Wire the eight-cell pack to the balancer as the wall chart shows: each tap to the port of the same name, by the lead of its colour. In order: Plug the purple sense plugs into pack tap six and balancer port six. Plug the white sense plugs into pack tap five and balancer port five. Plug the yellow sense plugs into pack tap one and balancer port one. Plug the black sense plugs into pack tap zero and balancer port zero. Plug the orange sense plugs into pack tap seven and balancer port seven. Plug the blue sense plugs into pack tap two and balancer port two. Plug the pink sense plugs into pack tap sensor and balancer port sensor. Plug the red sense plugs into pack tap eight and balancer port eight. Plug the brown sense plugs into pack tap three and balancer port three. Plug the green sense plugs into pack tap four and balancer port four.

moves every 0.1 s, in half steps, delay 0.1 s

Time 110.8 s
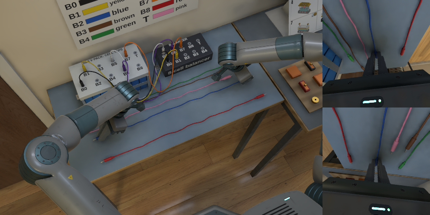C563 R584772416546587519461500592009e629682380 L436772353454587480541500409009e425678301

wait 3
R498488497502502503500 L502490499503498498500
R495476496502504508500 L503476501509494495500
R488458495504510519500 L506454503517488490500
R477440497507516528500 L509432508525484483500
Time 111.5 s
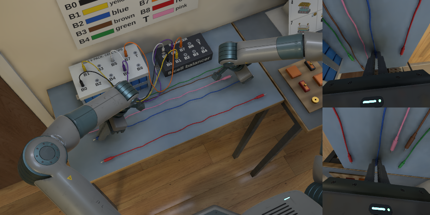C563 R583770416544588519463498593009e631681379 L436770353456588481542502409009e423677298

R462426501510524541500 L510408517535478477500
R446416506511530551500 L509390527544472472500e462462422
R430412515513534559500 L505378536551466468500e462462414
R421412523514536564500 L504372544553462465500
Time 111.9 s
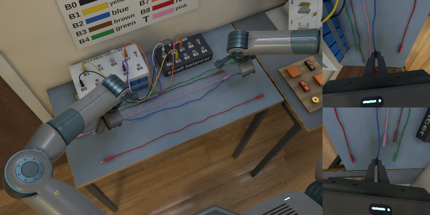C563 R576758416524595519478486597009e641677376 L438754357470595496555514418009e417670284

R416412526515538565500 L503366549555462464500
R415412528516538567500e538496482 L500368553557462463500
R411418530516538567500 L500378556558462464500
R408428532516538567500 L497392559558462464500
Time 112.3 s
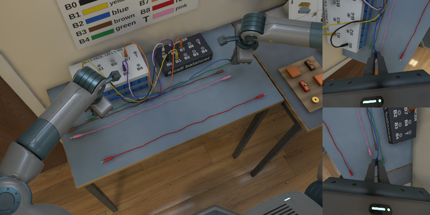C563 R562743421491596525508475597009e648676372 L438732365488596523576524440009e411667270

R403446535516538567500 L496418569558462464500e472516451
R400464539516538567500 L494444577560462463500
R396482544516538567500 L494470586560462463500
R395492547516538567500 L493486587558462464500
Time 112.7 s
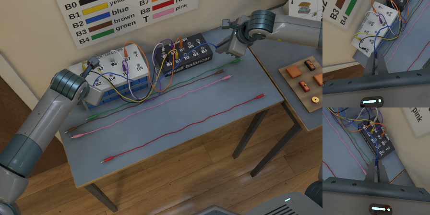C563 R545734427463584539540477589009e650680373 L437719378498584554592523468009e406671262

R395500547516538567500 L491498588558462464500
R402506543516536564500 L492504586554464466500
R416516535513530555500 L494516573549470472500
R432528526512522544500 L497530555538476478500e486558520
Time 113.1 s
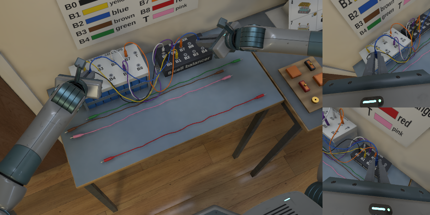C563 R527734435446563555565490575009e646690378 L434719393498563578600509496009e402680263

R456546516508514530500e475572524 L499548535526486485500e488554519
R474560508506508518500e482566517 L501560518516492491500e488554516
R490564503503504510500e489556513 L501564506e493548516
R497562499e492548509 L503562501503498498500e495542515
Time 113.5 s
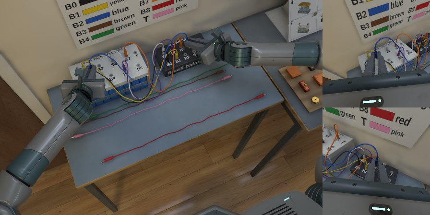C563 R520743438441551563572499569009e643701381 L434727399495551586600500505009e400689265

R502548499 L502548499e496530509
R502534499 L501534497e499522510
L501518497e501512509
R501506497 Le501504506
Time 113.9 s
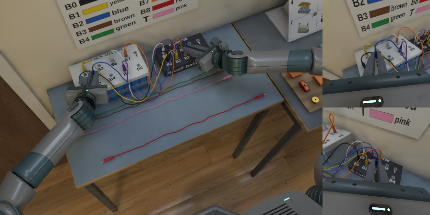C563 R519751439440550563573500569009e643706382 L434735400495550586600500506009e399693265

hold
hold
hold
hold
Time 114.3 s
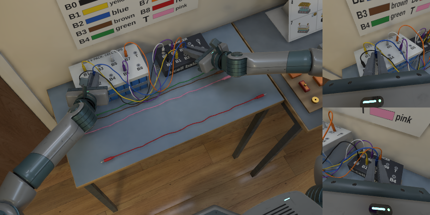C563 R519752439440550563573500569009e643706382 L434736400495550586600500506009e400693265

hold
hold
R503498501
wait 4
R502504496 L501504497
R502510496 L501512497
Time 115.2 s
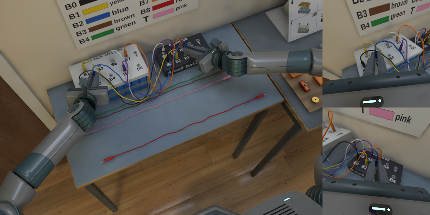C563 R520752439440550563573500569009e643706382 L434736400495550586600500506009e399693265

R502518496 L502520499
R502524499499500498500 L502524499
R500528500 L502528499497500499500
R500532500496500498500 L502532499496500500500
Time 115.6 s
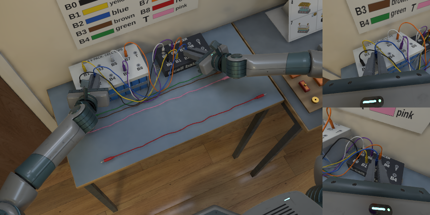C563 R520755439441550563573500569009e643708382 L434739400495550586600500506009e399696266

R500540500 L500538500
R500540500495500496500e489508504 L500540500493500500500
R500540500
R500534500 L500530500
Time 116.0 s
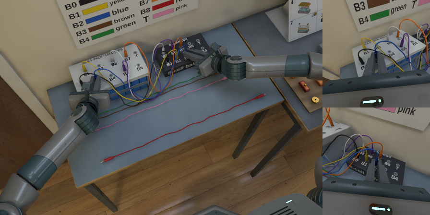C563 R520757439440549563573500569009e642710382 L434742399495550587600500506009e399698267

hold
hold
R502512499495500496500 L500512500495500499500
R501496497497500499500 L500498500497500499500e502488499
R501494497 L500494500
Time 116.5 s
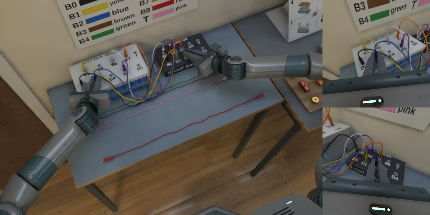C563 R520757439440549563573500569009e643710382 L434742399495550587600500506009e399698266

R501492497 L501494497500500500500
hold
hold
hold
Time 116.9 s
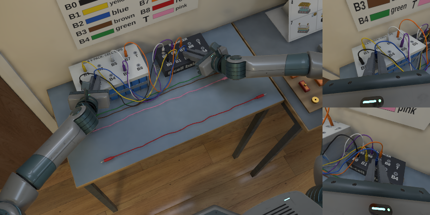C563 R520757439441550563573500569009e643709382 L434742400495550586600500506009e399697266

R501492497503500501510 L501494497501500502510
hold
hold
L502500499
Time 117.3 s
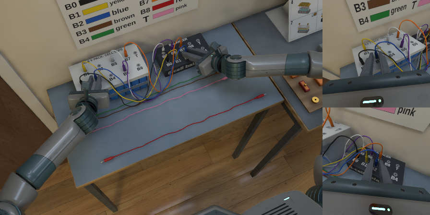C563 R520756438440550563573500569019e643709382 L434741399495550586600500506019e399696266

R502502499 L502500499
R508496493499500498500 L502494492
R514490485498498497500 L502488480497502502500
R524482474497496490500 L501482465491506505500
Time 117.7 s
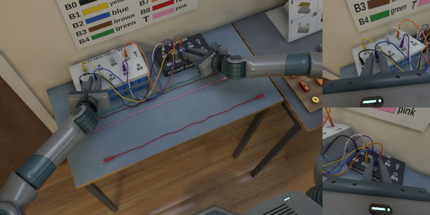C563 R520756438441550563573499569019e644709381 L434741399495550586600500506019e399696265

R536478466495490484500e523452487 L498478453485510511500
R545478462493484472500e522424483 L492480442475518517500
R550484462490476459500 L486484436466526524500
R553492467488470447500 L479494436455532530500
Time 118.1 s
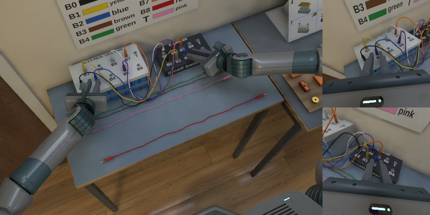C563 R526753433443558558568493573019e648698379 L433738391497558581600508498019e399688259

R555498471486466439500 L476500438449538536500
R554502474485462435500 L473506442444542539500
R556504473484460433500 L472506440441544538500e531446533
R557504472482460432500 L472508440441544538500
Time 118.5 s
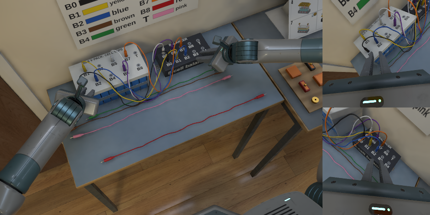C563 R535753429457580543546478586019e644683376 L428738381498579561593523472019e403678260

R558502473482460432500 L470510439442542540500
R560504472483460431500 L468520440442542540500
R560508472483460431500 L465532439442542540500
R560510472484462433500 L465544439442542540500
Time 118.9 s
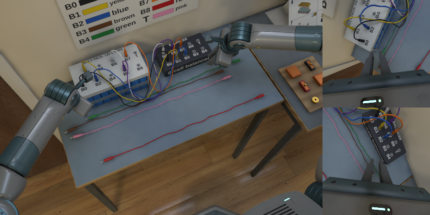C563 R546754425485595528515474596019e633676377 L423741371490594532576528441019e408671268

R560512472484462433500 L466552441442542540500
R561516474486462432500e410482508 L464560442442542540500
R559518475484462433500e407486507 L465562447445540541500e531518574
R553520479487466438500 L468560452449538536500e526528568
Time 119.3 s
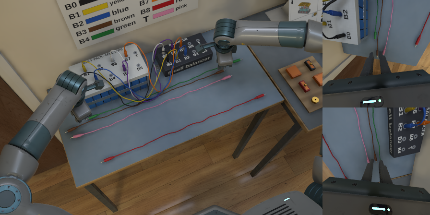C563 R556757420518596520483483597019e620672378 L417750361473596503552518416019e413671279

R543520482488470447500 L474556459456532532500
R531520486490478459500 L481544472466524524500
R522516490494484473500 L489532481478516517500
R512510493498492485500 L496516489487510510500
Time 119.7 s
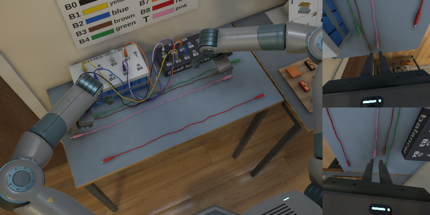C563 R562760418543589519464498593019e610673378 L413760355455588487534503406019e416674287

hold
hold
hold
L502500499
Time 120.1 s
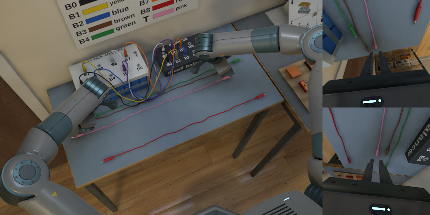C563 R563761417546586520462500592019e608673379 L412761354452587485531500405019e417675288

hold
R502498499
R502502499 L502500499
R498518497 L507518500e494526510
R493538495 L511538503500502500500e490544515
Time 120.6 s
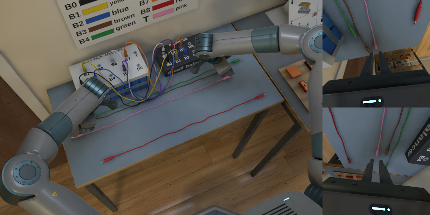C563 R563762417546587519462500592019e608673379 L412762354452587485531500405019e417676288

R493552495 L510552501e489550518
R494552497 L507552500
R497536499 L504536500
R501522497 L504520500
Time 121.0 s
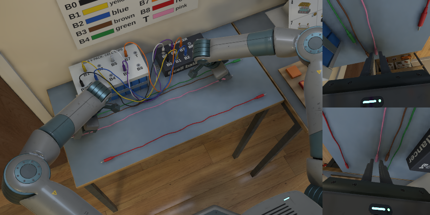C563 R562770417546586519462500592019e606678381 L413770354452587485530500405019e415683291

hold
hold
hold
R499498498500500500481 L501498497500502500481
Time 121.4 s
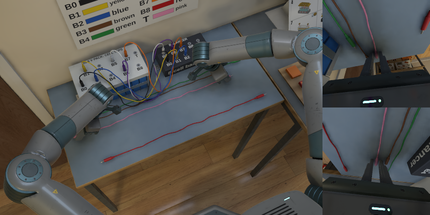C563 R562772417546586520462500592019e606679381 L414772354452587485530500405019e415683291

hold
hold
R502498499
hold
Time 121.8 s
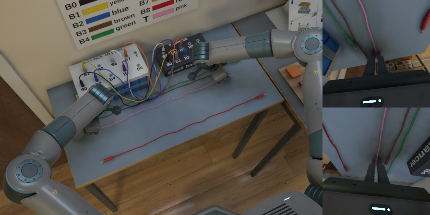C563 R562772417546586519462500592009e605679381 L414772354452587485529500404009e415683291

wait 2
R500488496500502504500 L502488499503496498500
R497476495501504509500 L507474500509494495500
R494458497504510519500 L517450506517488490500
R492444498508516530500 L531430510525482483500
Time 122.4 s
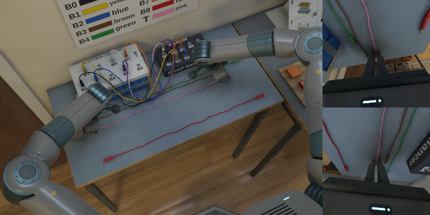C563 R561769417543588519464498593009e608677380 L415769355455588488532503405009e414682288

R488434503511524542500 L550406522536472475500
R483430507512530553500 L567388533544466468500
R480432514512536560500 L583376544550462462500e492460454
R480436518514538564500 L594370552553460460500
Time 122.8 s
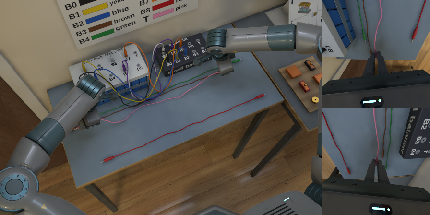C563 R558758418520596520483484597009e624673378 L425751360471596503551518416009e411676280

R480438521515538565500e609506477 L600366558555458459500
R478438526516538567500e605510474 L601366564556458461500
R473442534514538568500e595520477 L598378573558458460500
R469450543514538568500e584530482 L592396588558460460500
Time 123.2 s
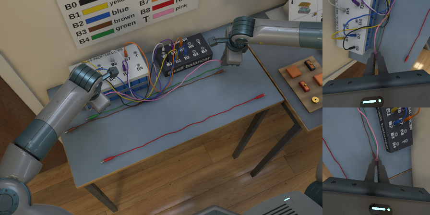C563 R554748422487595527514475596009e643674373 L441729371489595530575528440009e412669274

R461464560516538567500 L586422610557460458500
R454476573515538565500 L579448630555460459500
R446488587516538564500 L572474650555460459500
R444494595516536564500 L571488662556460461500
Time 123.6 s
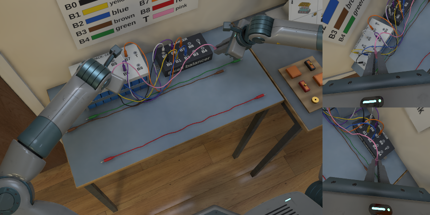C563 R547743434460582540544479587009e652681373 L455718393499581558592523469009e414669279

R443498597516536564500e499560519 L567498664555460464500e538540589
R447500595514534561500 L562504660553462465500e545544594
R453506583514530552500 L556516636547468469500
R462512566512524544500 L543528611541474474500
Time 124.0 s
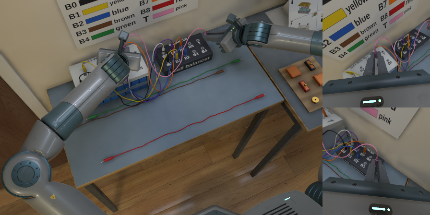C563 R537743451444561556566493574009e651691376 L465719420498561579600508497009e421676295

R474522543508518530500 L529548574529482483500
R484528525507510519500 L516562544517490490500
R492530509 L507566519509494495500e502560527
R497530502502502503500 L500562504e497548515
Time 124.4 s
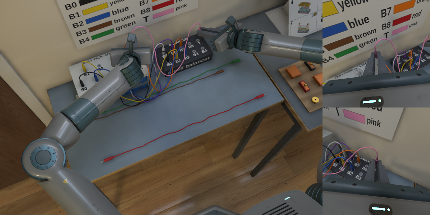C563 R534748457440550563572500569009e650701378 L469728431495551586600500505009e423687303

R499524498 L499550498e500534512
R499518498 L499538498e500524507
L499520498
hold
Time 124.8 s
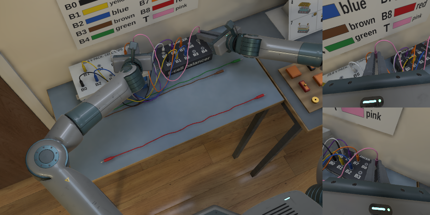C563 R534752457441550563573500569009e650704379 L469736431495550586600500506009e423691304

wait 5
R498498497 L498498497
hold
hold
hold
R500504496 L501506497
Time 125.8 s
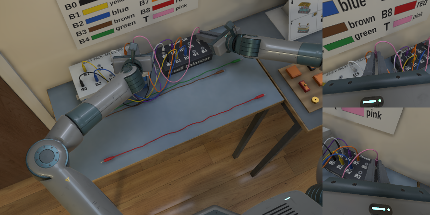C563 R534752457441550563573500569009e650704379 L469736431495550586600500506009e423691304

R500512496 L501514497
R500518496 L501520497
R499524498499500498500 L499524498
R499528498e490510506 L499528498497500499500
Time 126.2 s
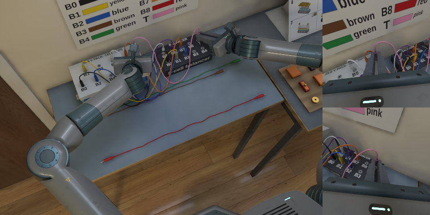C563 R534754457441550563573500569009e650706379 L469739431495550586600500506009e422694304

R498532497498500497500 L499532498
R499538498495500496500 L499538498495500499500
R499540498 L500540500493500500500
R499540498 L500536500
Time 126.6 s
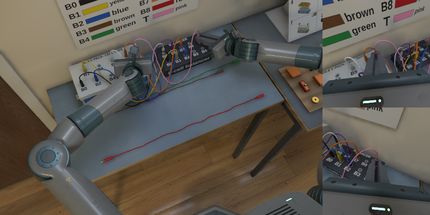C563 R534757457441550563573500568009e649708379 L469742431495550587600500506009e422696305

hold
hold
hold
R499512498495500496500 L500514500496502500500
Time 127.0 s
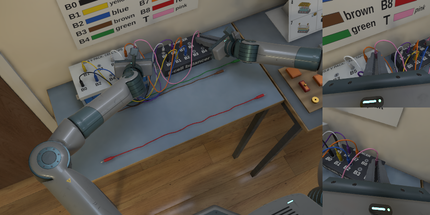C563 R534757457441549563573500568009e649709380 L469742431495549587600500506009e422697305

R499496498497500499500 L499498498497502499500
R499494498 L499494498
R498492497500500500500 L499494498500500500500
hold
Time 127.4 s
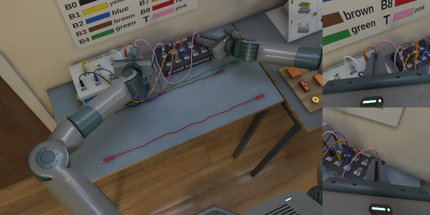C563 R534757457441550563573500568009e650708379 L469742431495550586600500505009e422696305

hold
hold
hold
R500492496500500500510 L499494498500500500510
hold
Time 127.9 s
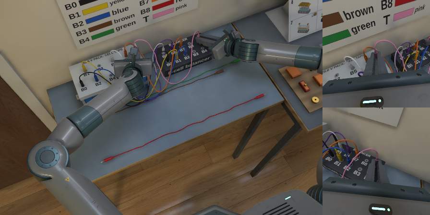C563 R534757457441550563573500568014e650708379 L469742431495550586600500506009e422696305

R501498497500500500500
hold
R502498496 L500496493
R507494489 L501492486
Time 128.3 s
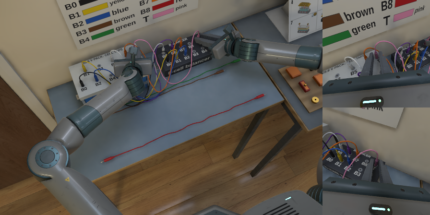C563 R534757457441550563573500568019e650707379 L469741431495550586600500506019e422696305

R518484478500498496500 L499482470497502502500
R528476465498494492500e524466486 L499476454493504504500e486468476
R539470452497490483500e530446480 L496470433487510510500e483446463
R551470441495486475500e533432474 L492472414478516515500e479434452
